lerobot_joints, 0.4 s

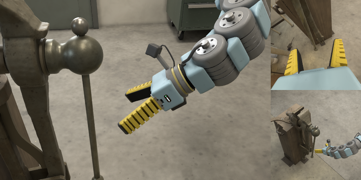R joints 17 13 11 10 -35 -28 -77, 447 -537 599, -40 -69 -60, -81 58 -13, 92. Torso joints 115. Base. Camera 816 -730 977, -68 41 -60, 51 86 0
{"j1.pos": 16.7, "j2.pos": 12.6, "j3.pos": 11.4, "j4.pos": 10.5, "j5.pos": -35.5, "j6.pos": -27.5, "j7.pos": -76.8, "grip.pos": 100, "t1.pos": 114.8, "forward.pos": 0.0, "left.pos": 0.0, "turn_left.pos": 0.0}

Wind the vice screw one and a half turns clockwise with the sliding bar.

{"j1.pos": 16.2, "j2.pos": 12.4, "j3.pos": 11.9, "j4.pos": 10.8, "j5.pos": -34.4, "j6.pos": -27.8, "j7.pos": -77.7, "grip.pos": 100, "t1.pos": 67.7, "forward.pos": -0.1, "left.pos": -0.1, "turn_left.pos": 0.0}
